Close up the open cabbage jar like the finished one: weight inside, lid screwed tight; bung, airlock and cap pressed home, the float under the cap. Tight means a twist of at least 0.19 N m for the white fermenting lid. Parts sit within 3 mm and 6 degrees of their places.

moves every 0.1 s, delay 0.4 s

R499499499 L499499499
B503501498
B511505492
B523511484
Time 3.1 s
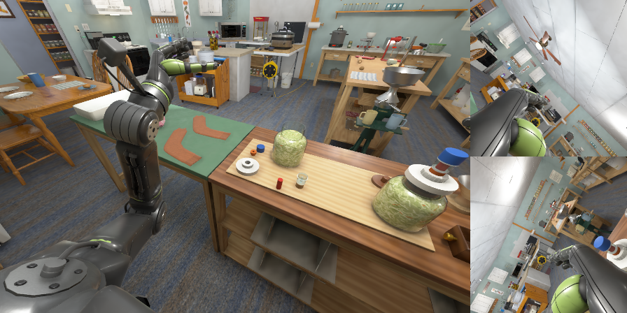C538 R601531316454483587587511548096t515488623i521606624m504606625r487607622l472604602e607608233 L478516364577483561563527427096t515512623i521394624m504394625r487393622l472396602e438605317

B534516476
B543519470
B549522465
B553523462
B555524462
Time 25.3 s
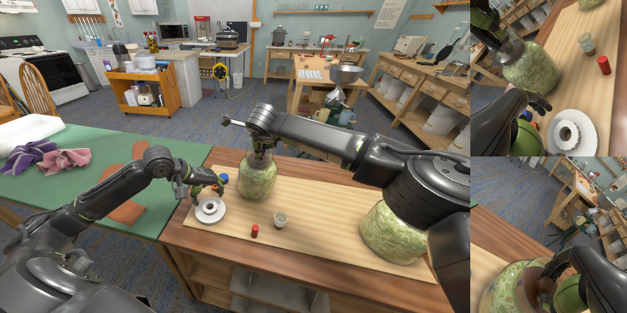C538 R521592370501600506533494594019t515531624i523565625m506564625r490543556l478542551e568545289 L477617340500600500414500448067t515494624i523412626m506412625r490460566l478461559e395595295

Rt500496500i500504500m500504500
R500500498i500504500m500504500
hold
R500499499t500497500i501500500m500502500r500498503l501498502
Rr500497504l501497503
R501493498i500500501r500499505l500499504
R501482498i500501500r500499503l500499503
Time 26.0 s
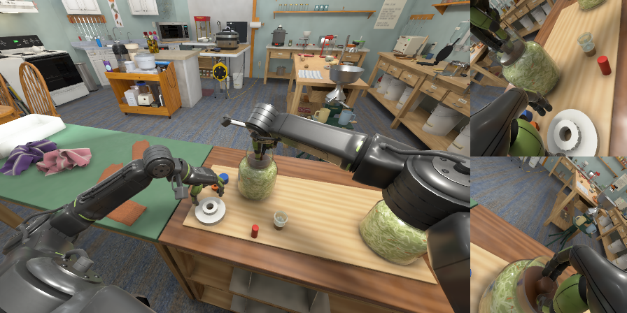C538 R521592370501600506533494594028t515526624i523570625m506569625r490543556l478542551e568545289 L477617340500600500414500448067t515494624i523412626m506412625r490460566l478461559e395595295

R504475497501500502500t500499501e504493498
R509475495502500507500r500500502l500500502
R516480492504501512500r500500502l500500502
R520486491506501516500r500500502
R522494489506501517500r500500502l501500502
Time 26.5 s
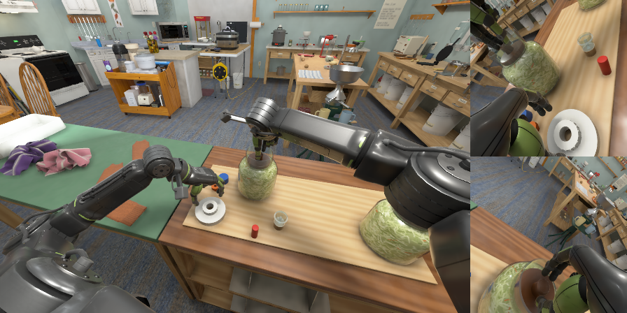C538 R522587370500600506533494594032t515524624i524570625m506570625r490540561l478539556e568543288 L478617340500600500414500448067t515494624i523412626m506412625r490460566l478461559e395595295

R523500488506501518500r500500502
R522504488506501518500r500500502l501500502
R521509489506501518500l500500501
R520512489507501518500
R519516489507502518500
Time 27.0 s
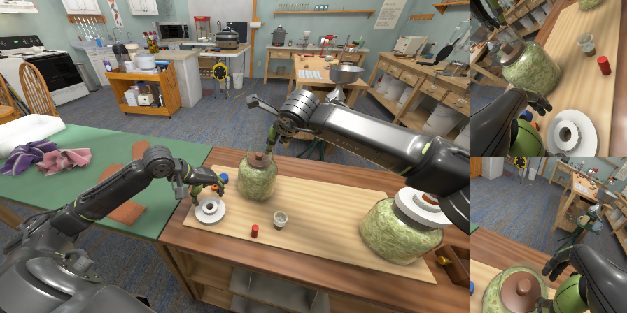C538 R529581366476596515536494593032t515523625i524570625m506570625r490540564l479539558e584545283 L477617340500600500414500449067t515494624i523412626m506412625r490460566l478461559e394595295

R518518489507502518500
R516521490507501518500
R514522491507501518500
R513523491507502518500
R511523492507502518500
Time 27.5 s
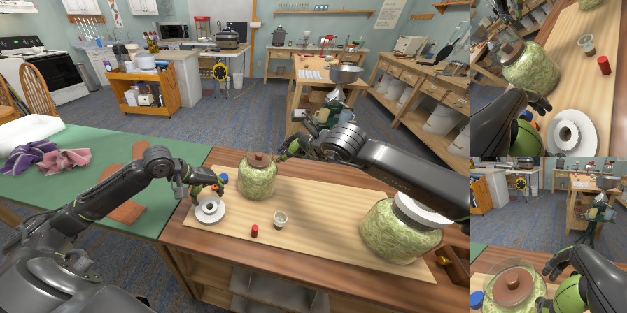C538 R540588361445578529541495591032t515523625i524570625m506570625r490540566l479539560e607562268 L477617340500600500414500448067t515494624i523412626m506412625r490460566l478461559e394595295

R510524493507502518500
R508523495507502518500
R506521497507502517500
R504515498505501513500
R501508498503501507500
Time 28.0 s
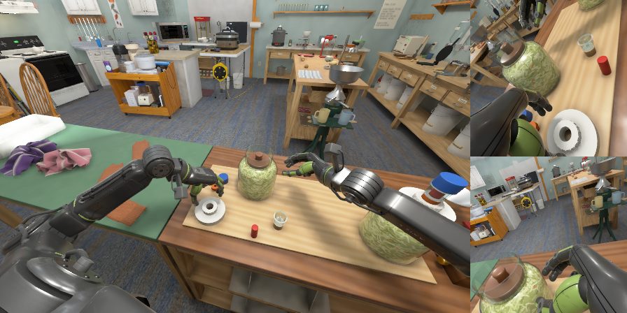C538 R545598358426555538544497590032t515523625i524570625m506570625r490540566l479539560e613578256 L477617341500600500414500448067t515494624i523412626m506412625r490460566l478461559e394595295

hold
R499499498500500500500
hold
R501499499
hold
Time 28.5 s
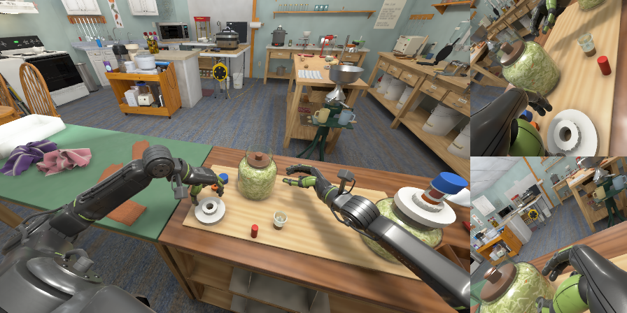C538 R547606357417534544547499589032t515523625i524570625m506570625r490540566l479539560e611593248 L477617341500600500414500448067t515494624i523412626m506412625r490460566l478461559e394595295

Rt500498500i500503500m500501500
Rt500485502i500519500m500511501r500499505l500500501
Rt500463497i499540494m500531498r498509529l501500515
Rt501450486i498548486m499546490r495543548l497520540
Rt500459482i497539482m498542486r494580535l492562538
Rt499475484i498522487m498530485r496574511l489583508
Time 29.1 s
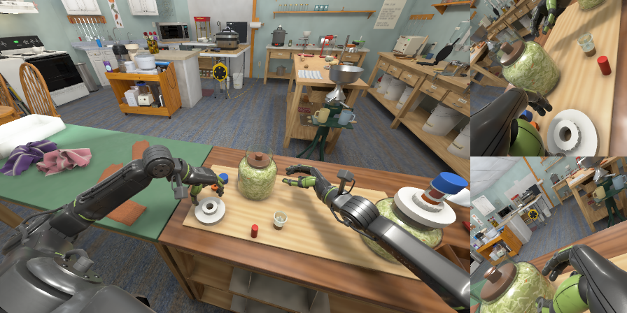C538 R547606357417534544546499589035t514522625i524572625m506571625r490540566l479539560e611593248 L477617341500600500414500448067t515494624i523412626m506412625r490460566l478461559e394595295

Rt500491492r502543493l491563485
Rt500496496m500507495r504516493l498528480
Rr503510494l501508491
R496500501t500499499 L500503498
R489503504 L501512497500501500500
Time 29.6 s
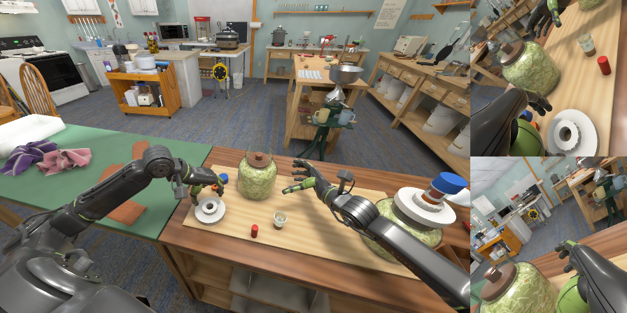C538 R547606357417534544546499589096t514466609i521629608m504626611r484617612l469610598e611593248 L477617341500600500414500448067t515494624i523412626m506412625r490460566l478461559e394595295

R483505507 L501518497
R479506510 L501521497
R477507511 L501519498
R477507510 L501514498
R479506510 L501508499
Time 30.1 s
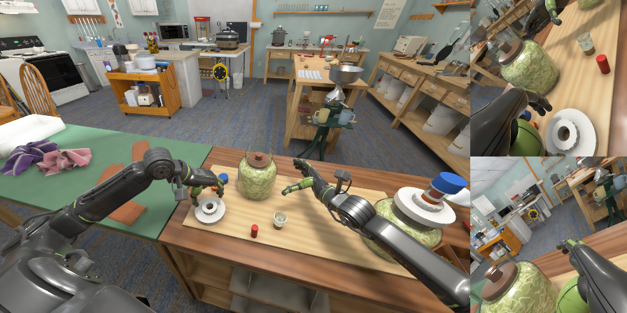C538 R545607358417534544546499589096t515464606i521630607m504630608r488630604l469625583e609595249 L477619340500600500414500449067t515494624i523412626m506412625r490460566l478461559e394596294

R481506509 L500503498
R483505507
R487504505
R492502503
R497500501e493505501 L501499499
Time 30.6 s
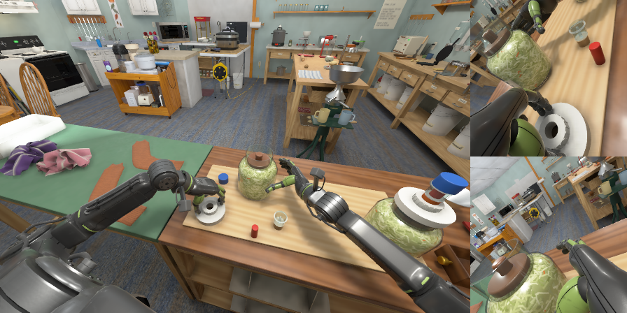C538 R533611364417534544546500589096t515464606i521630607m504630608r488630604l469625583e600601256 L478628340500600500414500449067t515494624i523412626m506412625r490460566l478461559e394599291

Re496504500
hold
Rt501500500
hold
Ri500493506m500494505r500494506l502496505 Lt500494500i500505500m500506500
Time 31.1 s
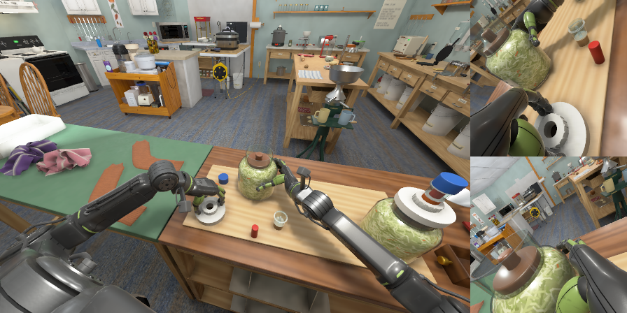C538 R527613368417534544546499589096t515463606i521630607m504630608r488630604l469625583e593604259 L478628340500600500414500449067t515494624i523412626m506412625r490460566l478461559e394599291

Ri500487510m500488510r500488510l503491510 Lt500488500i500511500m500512500
Ri500488509m500488509r500489509 Lt500488500i500511500m500512500
Rm500495504r500495504l501496504 Lt500497500i500501500m500501500
Rt500501501i500497501m500501499r500495504l500495505 Lt501485498i500506499m500506498r500499498l501500499
Rt500505504i500495502m500500499 Lt502471493i499513498m500513496r500500497l501500497
Rm500499500 Lt503462488i498520496m499519494
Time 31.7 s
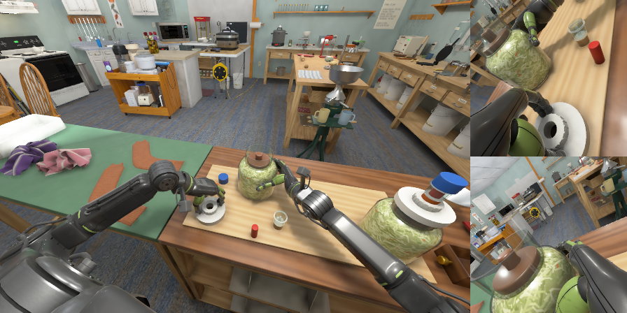C538 R527613368417534544546499589096t515463606i521624613m504625613r488625609l471621588e593604259 L478628340500600500414500449057t515489624i523417626m506417625r490460566l478461559e394599291

Rm500498501r500498501 Lt503467490i498518497m499518495r500500497l501500497
L500497499t502469491i498519496m500519495r500500497
L501491500t502473493i499516497m500516496l500500498
L502484501500499499500t501477495i499513498m500513497r500499497l500500498
L504476505498495498500t501482496i499510499m500510498l500500498
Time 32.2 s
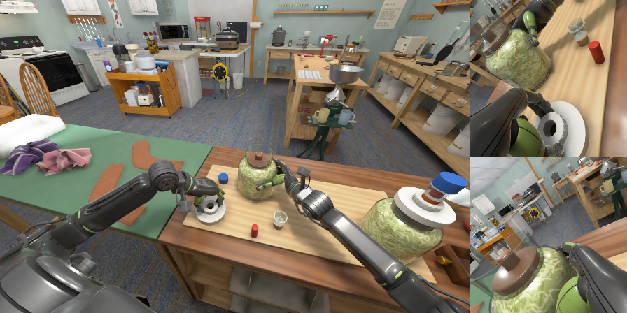C538 R527613368417534544547499588096t515464607i521621615m504621616r488617616l472613596e593604259 L478628340500600500414500449044t515481624i524422625m506422625r490460563l479460557e394599291

L506468511497489498500t500486497i499508499m500508498r500499497l500499498
L507460516498486497500t500489498i499506499m501507499l500499498
Rt499503502 L506453518499484495500r500499498
L506450519500484495500t500486498i499507499l500499499e519494527
L507450519500484495500t501483497i499508499m500509498r500499499l500499499
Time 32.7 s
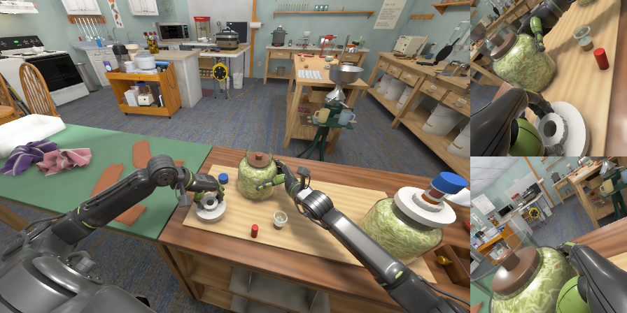C538 R527613368417534544547499588096t515465608i521621615m504620616r488617616l472612597e593604259 L478623341501600499415501447044t515482624i524422625m506423625r490460559l479460554e395597294

L510452519500483495500t501482497r500498499
L513454519500482496500
L517461517499482497500
L520467516499481498500t501483497e533480530
L522474514499481500500e528474527
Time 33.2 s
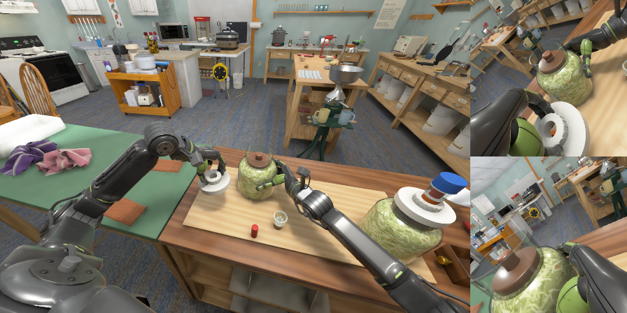C538 R527613368417534544547499588096t515465608i521621615m504620616r488617616l472612597e593604259 L482596352511599498437505423045t515483624i524423625m507423625r490458556l478459551e407593311

L523479512499482501500e525470524
L525485510499482501500e526469521
Rt499502501i499494503 L526489509499482502500e528471518
L527494508499482502500e531475515
L527498507498482503500e534477513
